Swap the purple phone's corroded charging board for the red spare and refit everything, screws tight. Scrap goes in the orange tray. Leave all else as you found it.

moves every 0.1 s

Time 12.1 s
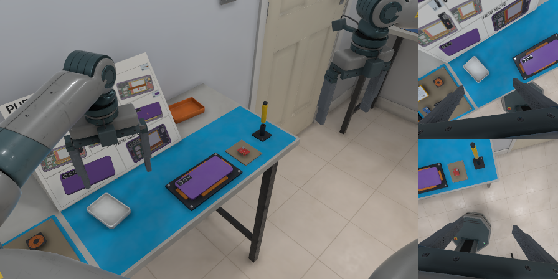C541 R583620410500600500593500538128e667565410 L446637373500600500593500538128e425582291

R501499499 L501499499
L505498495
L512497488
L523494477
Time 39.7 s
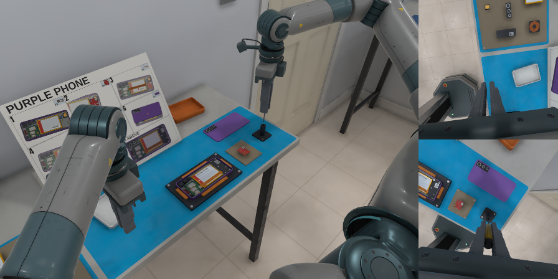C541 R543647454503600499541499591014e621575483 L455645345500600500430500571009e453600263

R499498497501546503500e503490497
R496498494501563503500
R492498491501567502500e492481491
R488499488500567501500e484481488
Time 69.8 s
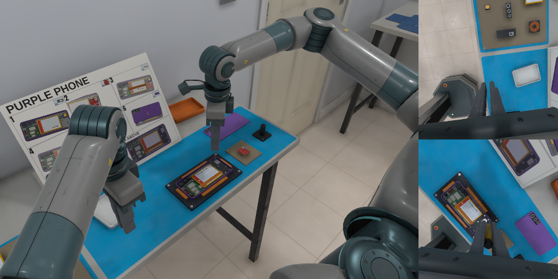C541 R503657421500600501503499600014e575587466 L455645345500600500430500571009e453600263

hold
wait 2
R502501500499500500500
R502497500499505500500
R502496501499524500500e500493498
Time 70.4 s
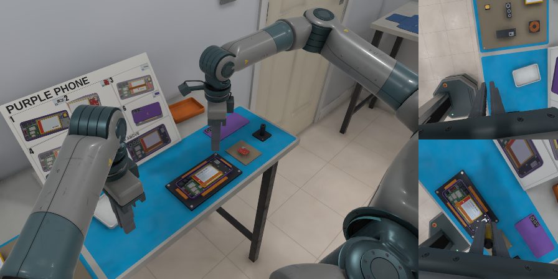C541 R503657421500600500501500600014e575587467 L455645345500600500430500571009e453600263

R501496501500546500500e501488497
R501496501500562500500e500487496
R502498500500569500500e500488496
R502499500499570500500
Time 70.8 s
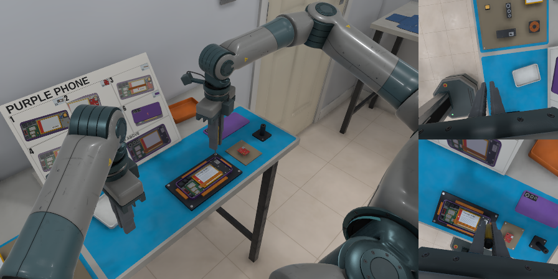C541 R503656421500600500561500579014e576582465 L455645345500600500430500571009e453600263

R502499500500570500500e501486495
R502499500500570500500
R501499500500570500500
R501499500500571501500e500484493
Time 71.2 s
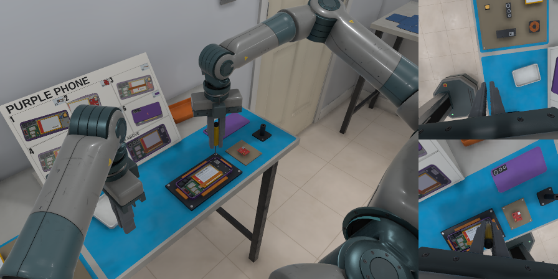C541 R503656421500600500600500506014e576577464 L455645345500600500430500571009e453600263

R502499500500572501500
R502499500500573501500
R502499500499573500500e500481490
R501499500499573500500
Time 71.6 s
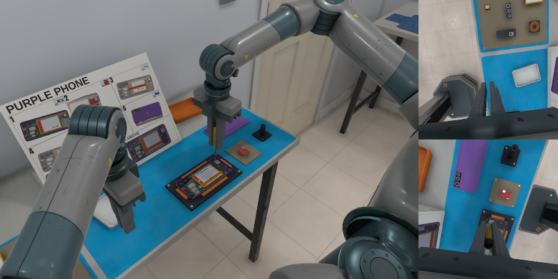C541 R503656421500600500569500427014e577571461 L455645345500600500430500571009e453600263

R501499500500574500500
R501499500500574500500
R502499500500574500500e498478484
R502499500500573500500
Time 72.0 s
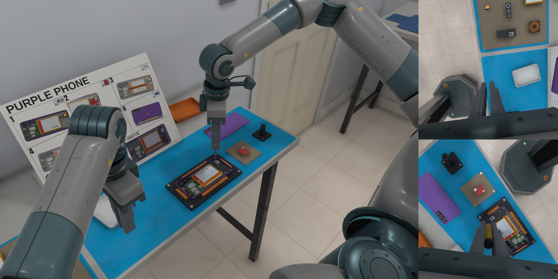C541 R503656421500600499486499401014e577563457 L455645345500600500430500571009e453600263

R502499500501573500500
R501499500500573500500
R501499500500574500500
R501499500500574500500e495475473
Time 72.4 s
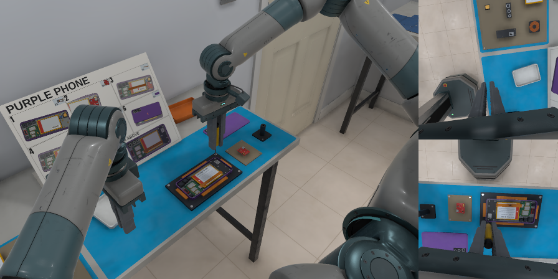C541 R503656421500600499414500448014e576555450 L455645345500600500430500571009e453600263

R501499500500574500500
R501498500500573500500
R501499500500573500500
R501501500500558500500
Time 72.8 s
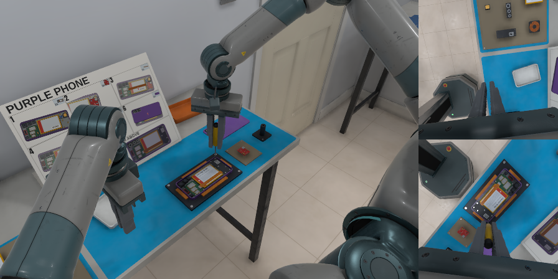C541 R503656421500600500406500534014e575545439 L455645345500600500430500571009e453600263

R501505500500534500500
R502507500500498500500
R502505500500463500500e499523527
R502505500500439500500e502533539
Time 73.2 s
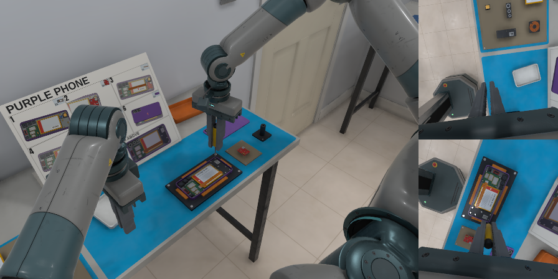C541 R503657421500600501411499547014e574545437 L455645344500600500430500571009e453600263

R502505500500428499500
R502505501499426499500
R502505500499425500500
R502505500499425500500
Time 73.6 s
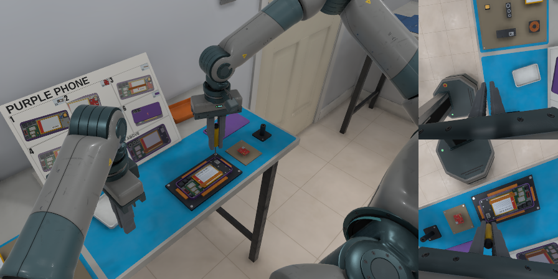C541 R503657421500600501407500463014e576555449 L455645345500600500430500571009e453600263

R502505500499425500500
R502505500499425499500e499531522
R502505501499425499500e499530520
R502505501499424499500e498529517
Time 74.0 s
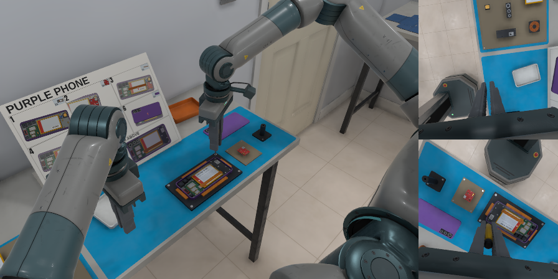C541 R503657421500600501471501404014e576563456 L455645345500600500430500571009e453600263

R502505501499424500500e499528516
R502505501499425500500
R502505501499427500500
R501505500500428499500
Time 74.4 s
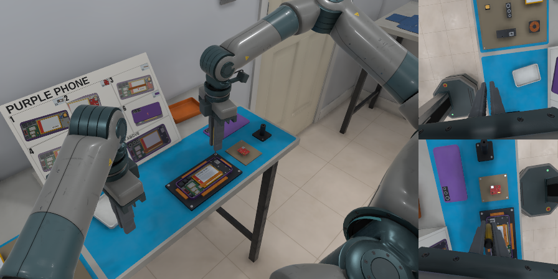C541 R503657421499600501556501417014e577571461 L455645345500600500430500571009e453600263

R501505500500428499500e497524509
R501505500500428499500e497521507
R501505501499428500500e498522508
R501505501499428500500e498523508
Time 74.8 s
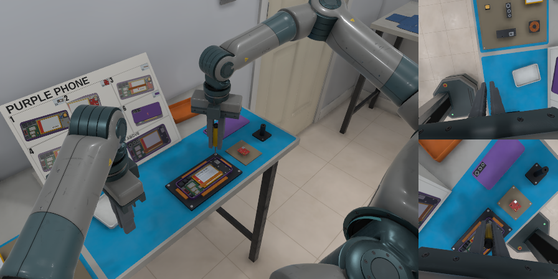C541 R503657421500600501599500488014e576577464 L455645345500600500430500571009e453600263

R501505500499429500500e498522507
R501505500500429500500e497520505
R501505500500429500500e497520505
R501505500500428500500e498519505
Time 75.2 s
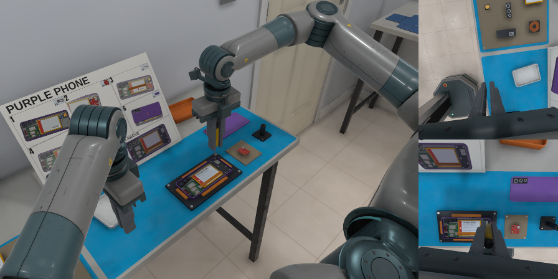C541 R503657421500600500575500566014e575583465 L455645345500600500430500571009e453600263

R502505500500428500500
R502505500500432500500
R502505500500452500500
R501505500499475499500
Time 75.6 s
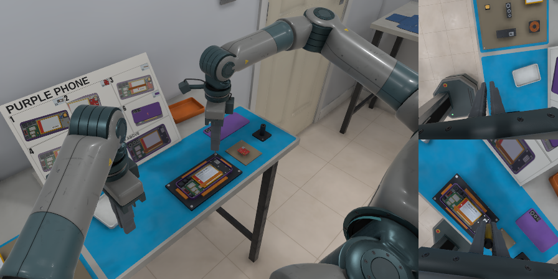C541 R503657421499600501507499600014e575587467 L455645345500600500430500571009e453600263

hold
hold
hold
R502501500
R502497500500504501500
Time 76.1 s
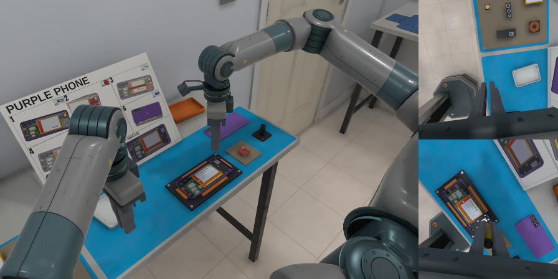C541 R503657421500600500500500600014e575588466 L455645345500600500430500571009e453600263

R502496500500524501500
R502496501500547500500e501490498
R502497501499563500500e501487497
R501498501499569500500
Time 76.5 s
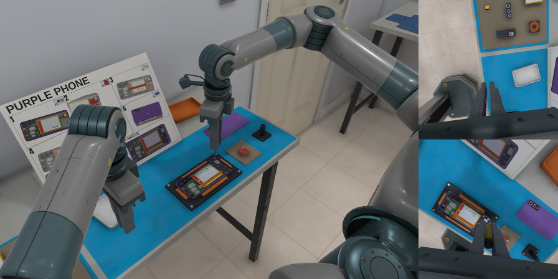C541 R503656421500600500543500590014e575584466 L455645345500600500430500571009e453600263

R501499500500570500500
R501499501500570500500
R502499500500570500500e501485495
R502499500500570501500
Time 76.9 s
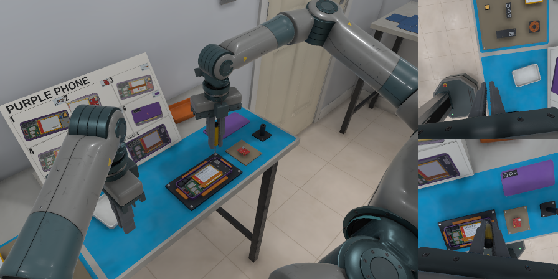C541 R503656421500600500596500527014e576580465 L455645345500600500430500571009e453600263

R502499500500570501500
R502499499500570501500e500484493
R502499500500570500500
R501499500500571500500
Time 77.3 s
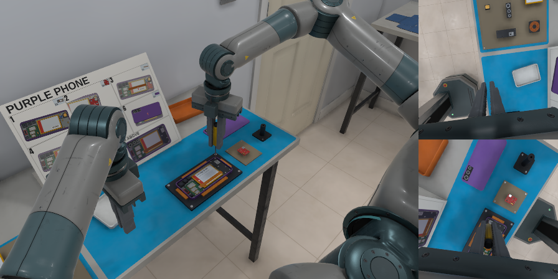C541 R503656421500600500584500446014e576573462 L455645345500600500430500571009e453600263

R501499500499573500500e500481489
R502499500500574501500
R502499500500574501500
R502499499500573500500
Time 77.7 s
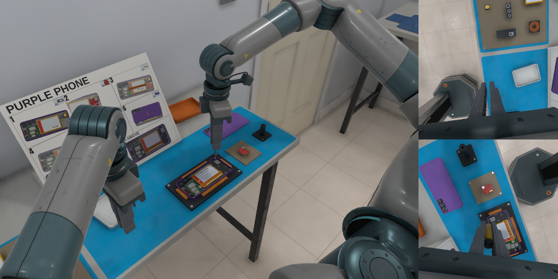C541 R503656421500600500511500401014e577566459 L455645345500600500430500571009e453600263

R501499499500573500500
R501499500500574500500e496477481
R501499500500574500500
R501498500500574500500
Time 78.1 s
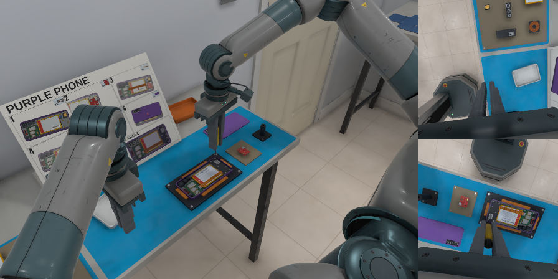C541 R503656421500600500429500429014e577558453 L455645345500600500430500571009e453600263

R501499500500573500500
R501499501500573500500
R501499500500573500500e494476470
R502499500500574500500
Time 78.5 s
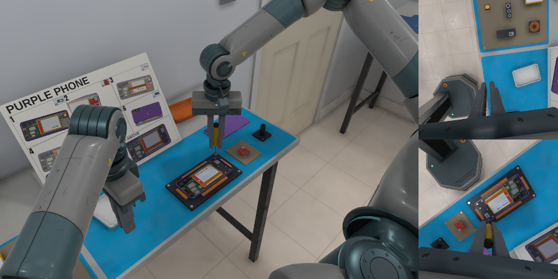C541 R503656421500600500401500510014e576550445 L455645345500600500430500571009e453600263

R502501500500560500500
R502505500500537500500
R501507500500502500500
R501506500500466500500
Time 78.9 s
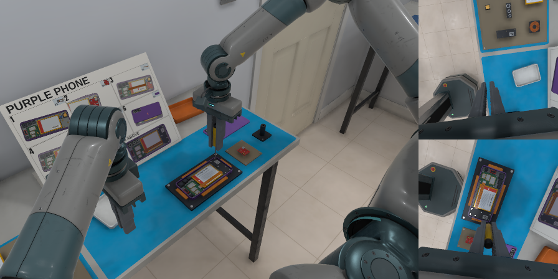C541 R503657421500600500419500558014e574544437 L455645344500600500430500571009e453600263

R501506500500441500500
R501506501500429500500
R502506501499426500500
R502506501499425500500
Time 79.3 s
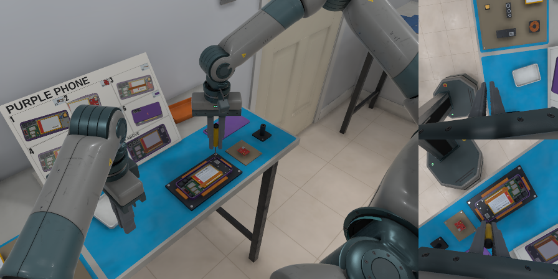C541 R503657421500600501401500487014e575552446 L455645345500600500430500571009e453600263

R502506500499425500500
R502506500499425500500e500530524
R502506500499424500500e499529521
R502506500499424500500
